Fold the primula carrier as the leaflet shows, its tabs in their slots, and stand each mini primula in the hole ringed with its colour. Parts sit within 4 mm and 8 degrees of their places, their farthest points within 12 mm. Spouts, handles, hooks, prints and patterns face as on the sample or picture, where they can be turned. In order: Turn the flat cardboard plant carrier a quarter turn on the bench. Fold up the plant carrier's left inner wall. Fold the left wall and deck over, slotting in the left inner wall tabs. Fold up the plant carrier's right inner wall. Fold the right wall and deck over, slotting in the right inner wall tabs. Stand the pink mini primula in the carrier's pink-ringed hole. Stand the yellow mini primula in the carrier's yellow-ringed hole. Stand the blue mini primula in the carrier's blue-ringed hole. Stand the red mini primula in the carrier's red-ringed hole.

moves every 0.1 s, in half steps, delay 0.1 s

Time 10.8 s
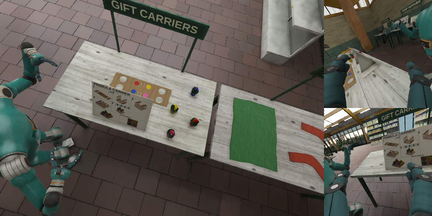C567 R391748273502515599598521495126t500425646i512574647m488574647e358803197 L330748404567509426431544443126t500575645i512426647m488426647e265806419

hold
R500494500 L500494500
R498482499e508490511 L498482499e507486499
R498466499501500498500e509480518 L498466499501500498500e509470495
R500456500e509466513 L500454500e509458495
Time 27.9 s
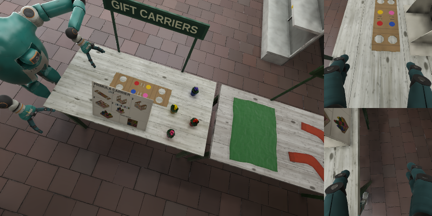C567 R346761325548587485470500405126t500425646i512574647m488574647e248695308 L407761449555582483470500405126t500575645i512426647m488426647e374711535

B512524485
B510522487
B509519489
B508515490
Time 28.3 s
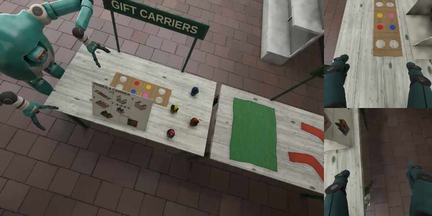C567 R349761329547587483466500406126t500425646i512574647m488574647e251695316 L415761451554582480466500406126t500575645i512426647m488426647e385711537

B506512492
B504510494
B503507496
hold
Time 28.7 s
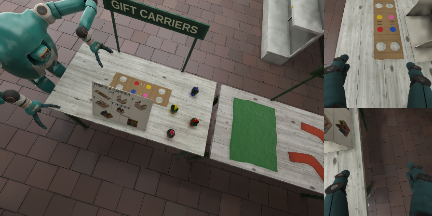C567 R350761330547587482464500407126t500425646i512574647m488574647e252695319 L419761451554582479464500407126t500575645i512426647m488426647e390711538

hold
hold
hold
hold
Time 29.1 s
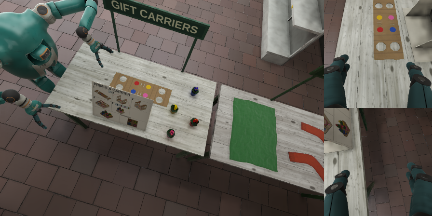C567 R350761330547587482464500407126t500425646i512574647m488574647e252695320 L419761451554582479464500407126t500575645i512426647m488426647e391711538

hold
hold
hold
hold
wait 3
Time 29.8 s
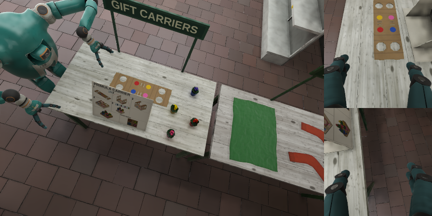C567 R350761330547587482464500407126t500425646i512574647m488574647e252695320 L419761451554582479464500407126t500575645i512426647m488426647e391711538

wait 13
Rt500501500i500499500m500499500 L504504497501500503500t500498500i500502500m500502500
Rt500510500i500490500m500490500 L507508494t500490500i500510500m500510500
Rt500512500i500488500m500488500 L511512490502498505500t500488500i500512500m500512500
Rt500511499i500489499m500489499 L513516486502498510500t500489500i500511500m500511500
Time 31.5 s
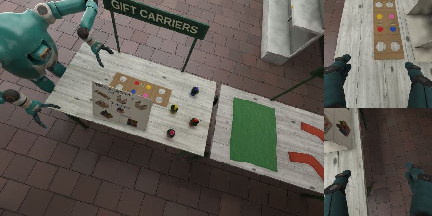C567 R350761330547587482464500407114t500434646i512565647m488565647e252695320 L420762450552583480465500406114t500566646i512435647m488435647e392712537

Rt500508499i500490499m500490499 L519520483503500512500t500492500i500511500m500511500
Rt500506500i500489500m500489500 L525524479505498513500t500494500i500511500m500511500
Rt500506500i500488500m500488500 L526528477506498516500t500495500i500511500m500511500
Rt500506500i500488498m500488498 L528532473507498519500t500494500i500511500m500511500
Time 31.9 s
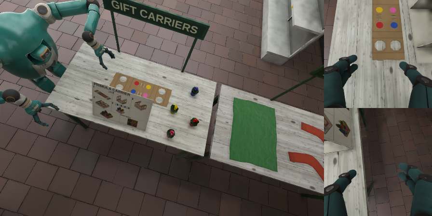C567 R350761330547587482464500407091t500443646i512551647m488551647e252695320 L425768445542589484466499406092t500557646i512448647m488448647e395715530

Rt500507500i500488494m500488494 L530532474505498518500t500493499i500511495m500511495
Rt500508500i500487488m500487488 L530532474506498516500t500492500i500511491m500511491
Rt500509499i500487486m500487486 L530532474506498516500t500492499i500513485m500513485
Rt500509495i500489490m500489490 L530532474505498518500t500491496i500505493m500505493
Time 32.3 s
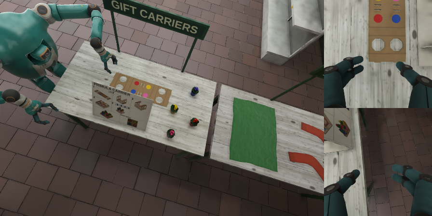C567 R350761330547587482464500407064t500452645i512534635m488534635e252695320 L431775439530595489467499406067t500548646i512464638m488464638e398719520

Rt500509491i500497495m500497495 L532532475505498518500t500491492i500503493m500503493
Rt500510488i500498499m500498499 L532532475506498516500t500491489i500502496m500502496
Rt500512489i500499500m500499500 L531532472508496517500t500490489i500499500m500499500
Rt500508497i500498500m500498500 L531534472508496517500t500492498i500503499m500503499
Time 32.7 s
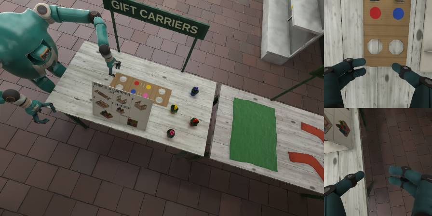C567 R350761330547587482464500407048t500464635i512529631m488529631e252695320 L437781434518598493469499405052t500537636i512468631m488468631e399722511

Rt500503503i500494498m500494498 L530534474505498518500t500503502i500501499m500501499
Rt500496502i500499500m500499500 L529534476506498516500t500501498
Rt500500496 L526534477505498513500t500498497i500501499m500501499
Rt500502495i500502501m500502501 L522536482504498511500t500491495i500506498m500506498
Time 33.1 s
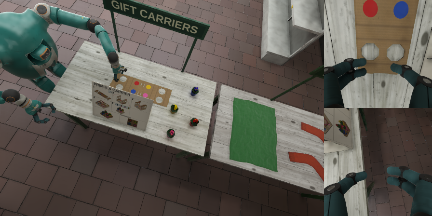C567 R350761330547587482464500407042t500467633i512526630m488526630e252695320 L443790428503600499470500404047t500534632i512469631m488469631e399727490

L515534492504498506500t500499499i500501500m500501500
Rt500499500i500499500m500499500 L506528496501498503500t500501498i500498501m500498501
Rt500501500i500501500m500501500 L503520499i500497501m500497501
L500516500
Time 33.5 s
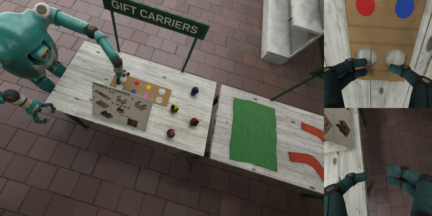C567 R350761330547587482464500407040t500469630i512527631m488527631e252695320 L445796426500600500471500404045t500532630i512470631m488470631e397730483

hold
hold
L502500501
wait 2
L500516500500502500500
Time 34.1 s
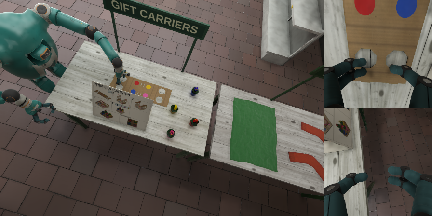C567 R350761330547587482464500407040t500470630i512528631m488528631e252695320 L445798426500600500471500404045t500532629i512469631m488469631e397731483

L501530498
L501536498
L502532496
L501528498
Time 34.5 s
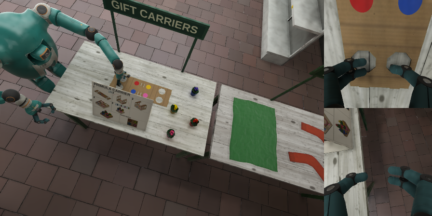C567 R350761330547587482464500407040t500470630i512528631m488528631e252695320 L445804426500600500471500404045t500532629i512469631m488469631e395734480

L500520500
hold
L500504500
hold
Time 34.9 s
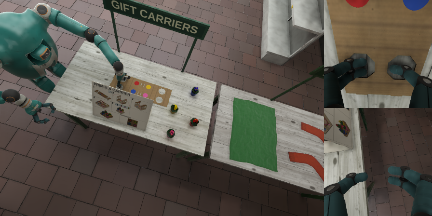C567 R350761330547587482464500407040t500470630i512528631m488528631e252695320 L445807426500600500471500404045t500532629i512469630m488469630e395735480

hold
L500502500t500489500i500508500m500508500
Lt500486500i500512500m500512500
L500500500i500512500m500512500
Lt500493500i500510500m500510500
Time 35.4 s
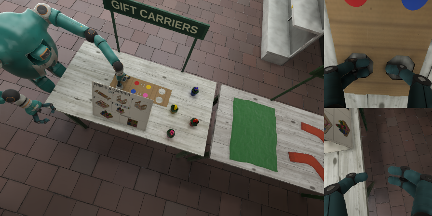C567 R350761330547587482464500407040t500470630i512528631m488528631e252695320 L445807426500600500471500404025t500521629i512478631m488479631e395735480

Lt500507500i500501500m500500501
Lt500503498i500502498m500502498
Lt500498497i500504497m500504497
Lt500491496i500509496m500509496
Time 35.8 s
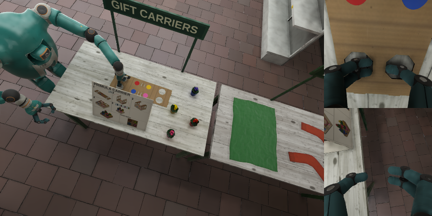C567 R350761330547587482464500407040t500470630i512528631m488528631e252695320 L445807426500600500471500404025t500523628i512481630m488481630e395735480

hold
L497500501t500491497
L486500507500498500500i500508497
L470500512500494500500
L449500518500490500500
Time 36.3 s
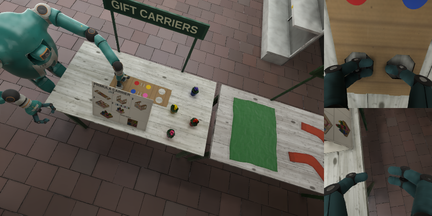C567 R350761330547587482464500407040t500470630i512528631m488528631e252695320 L443807427500600500472500404024t500523629i512482630m488482630e396735486

L432500521500490500500
L423502523500490500500
L422502521500490500500
L421502518499490502500
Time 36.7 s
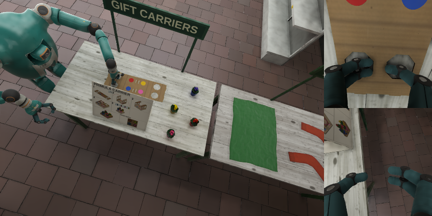C567 R350761330547587482464500407040t500470630i512528631m488528631e252695320 L428807432501600500480500402024t500523629i512482631m488482630e398736501

L421502513501490503500
L422502510501490503500
L421502507499490502500
L420504502499490502500
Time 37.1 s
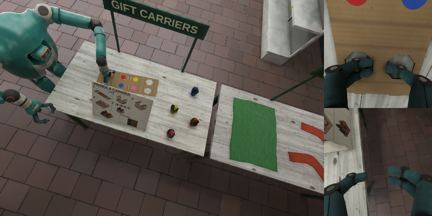C567 R350761330547587482464500407040t500470630i512528631m488528631e252695320 L411807435501600500488500401024t500523629i512482631m488482630e398736509

L421504498502488501500
L421504494502488501500
L421504489499486502500
L422504483499482502500
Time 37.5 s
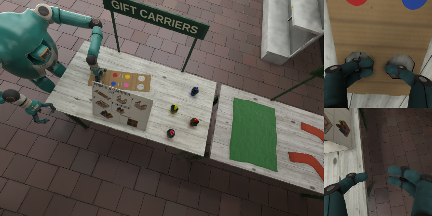C567 R350761330547587482464500407040t500470630i512528631m488528631e252695320 L393806435501600500497500400024t500523629i512482631m488482630e397739509

L422504479501480503500
L425504471502478501500
L429504464500476500500
L437504459500474500500
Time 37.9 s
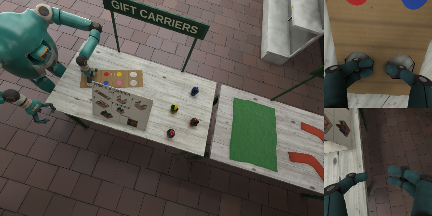C567 R350761330547587482464500407040t500470630i512528631m488528631e252695320 L377806430501600500513500401024t500523629i512482631m488482630e396743501

L444504458499472502500e492518443
L454504456499472502500e490514447
L463504456500472500500
L472506456500472500500
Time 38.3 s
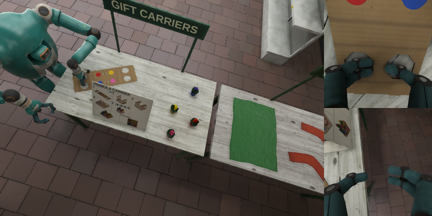C567 R350761330547587482464500407040t500470630i512528631m488528631e252695320 L365806422500600500533500406024t500523629i512482630m488482630e394746490

L478506457500472500500
L485506457500472500500
L488506459500472500500
L495506460500472500500
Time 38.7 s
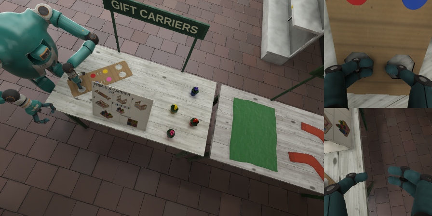C567 R350761330547587482464500407040t500470630i512528631m488528631e252695320 L361806413501600500553500415024t500523629i512482630m488482630e391749481

L499506460500472500500
L505506462500472500500
L508506464500472500500
L512506466500470500500
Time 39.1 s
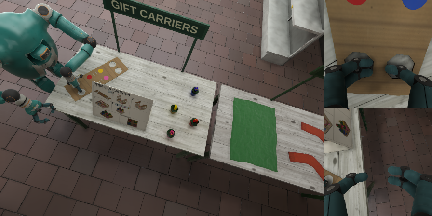C567 R350761330547587482464500407040t500470630i512528631m488528631e252695320 L360806405500600500569500428024t500523629i512482630m488482630e388750474

L515504467500470500500
L518504471500472500500
L520504472498472499500
L524504474498472499500
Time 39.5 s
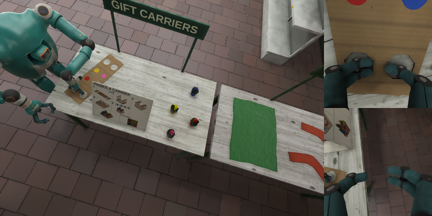C567 R350761330547587482464500407040t500470630i512528631m488528631e252695320 L363806399500600500583500444024t500523629i512482630m488482630e386750470

L525504476499472502500
L525504479500472500500
L525504481500474500500
L520506485500480500500
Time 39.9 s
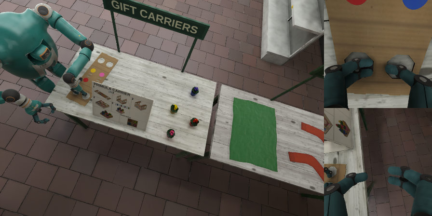C567 R350761330547587482464500407040t500470630i512528631m488528631e252695320 L368806394500600500593500463024t500523629i512482630m488482630e384750467

L514506489500488500500
hold
L505506498
hold
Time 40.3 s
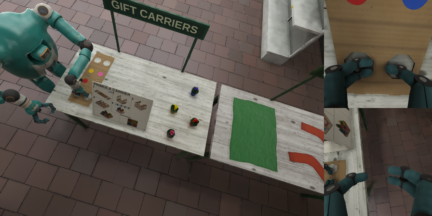C567 R350761330547587482464500407040t500470630i512528631m488528631e252695320 L370806392500600500596500471024t500523629i512482630m488482630e384750466

hold
Lt500493496i500506497m500506498
Lt500498499i500502499m500502499
L503506499500500500500t500501500i500499500m500499500
Lt500502500i500498500m500498500
Lt500504500i500496500m500496500
Lt500505501i500495501m500495501
Lt500512502i500484502m500484502
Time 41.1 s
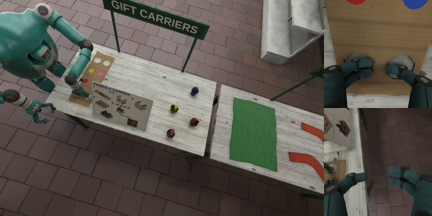C567 R350761330547587482464500407040t500470630i512528631m488528631e252695320 L370807392500600500596500471029t500526629i512480629m488480629e384750466

Lt500518510i500473514m500472514
Lt500531516i500463517m500463517
Lt500536512i500456512m500456512
Lt500532504i500461505
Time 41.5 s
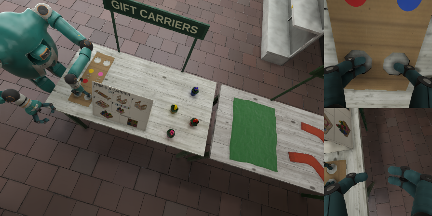C567 R350761331547587482464500407040t500470630i512528631m488528631e252694320 L372803391500600499596500471082t500556644i512458644m488457645e385748466

Lt500512501i500467500m500469500
Lt500495501i500471497m500479497
Lt500494501i500486500m500498499
L491534505t500493501i500498500m500502500
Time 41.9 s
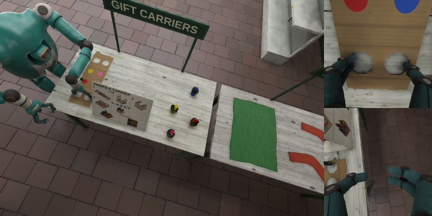C567 R350761330546587482464500407040t500470630i512528631m488528631e252695320 L371803391498600500596502471111t500565645i512440647m488433647e385748465

L491520505i500501500m500504500
L494504504t500494501m500505500
L497484505499506493500m500505500
L501468503501512489500t500495502i500502501m500502501
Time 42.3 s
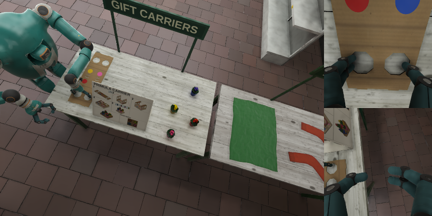C567 R350761330547587482464500407040t500470630i512528631m488528631e252695320 L370802392500600501595501469104t500562645i512442647m488439647e385747465

L504468500504520486500t500490502i500508501m500505502
L505484503507528486500t500485501i500512501m500510502
L506492505509532485500t500501500i500499500m500500499
L506490505509532485500t500507498i500493499m500497498
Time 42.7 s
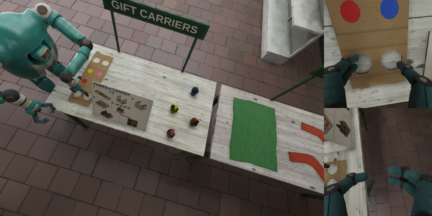C567 R350760330547587482464500407040t500470630i512528631m488528631e252695320 L372797393511599504587492451086t500551647i512450648m488446648e386742463

L505490504509534485500
L505492504508534484500
L505492504508532484500
L506492505509532485500
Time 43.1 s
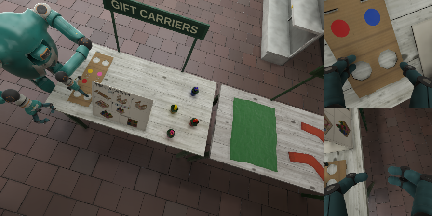C567 R350760330547587482464500407040t500470630i512528631m488528631e252695320 L373795394523597505572486433100t500559645i512442647m488441646e386738462

L506492505509532485500
L506492507509532485500
L506492507508532484500
L506492505508532484500
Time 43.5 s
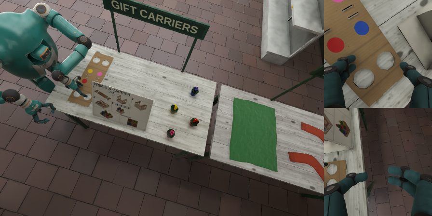C567 R350761330547587482464500407040t500470630i512528631m488528631e252695320 L375792395538592503549483414101t500559645i512442647m488441646e387733461

L506492505509532485500
L506492507509532485500
L506494507509532485500
L506492505508532484500
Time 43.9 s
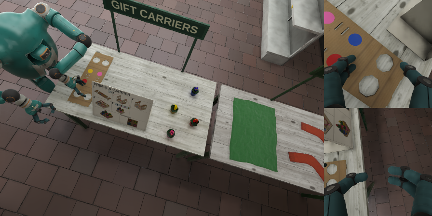C567 R350761330547587482464500407040t500470630i512528631m488528631e252695320 L377790397550587498523485404101t500559645i512442647m488441646e388729461

L506492507508532484500
L506492507509532485500
L506492507509530485500
L506492507508532484500
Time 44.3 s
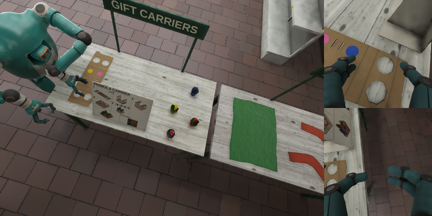C567 R350761330547587482464500407040t500470630i512528631m488528631e252695320 L378788398559580490498489401101t500559645i512442647m488441646e389724462

L506492507508532484500
L507492508509532485500
L508492506510532483500
L508492506509532485500
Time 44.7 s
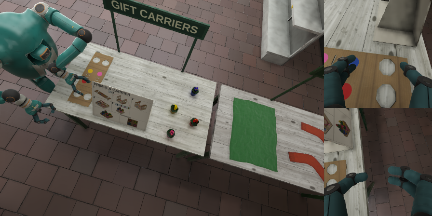C567 R350761330547587482464500407040t500470630i512528631m488528631e252695320 L380786399565573479472498404101t500559645i512442647m488441646e390719464

L506492507507530486500
L506492507507528486500
L505496504507522490500
L503496504503514493500
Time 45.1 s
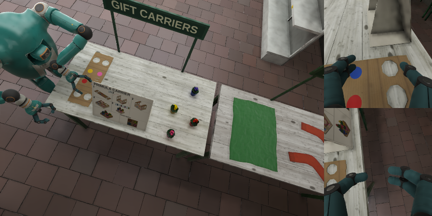C567 R350761330547587482464500407040t500470630i512528631m488528631e252695320 L381785400567568469453506412101t500559645i512442647m488441646e392715467

L501498503502506496500
hold
hold
L500502500500500500500 B499500501
B491502506
